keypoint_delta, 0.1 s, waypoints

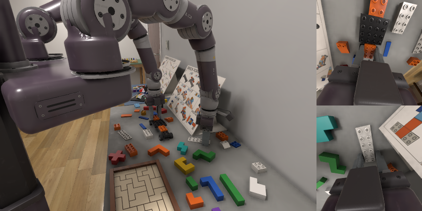R 197 434 670, -1 100 0, 34 1 94, 40. L -28 394 847, 0 100 0, -95 -1 -32, 31. Base. Camera 447, -1 37 93, 100 3 0

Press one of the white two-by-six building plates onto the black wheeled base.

R499501500515500538489499463 L500502500529500510471500490 B500500500
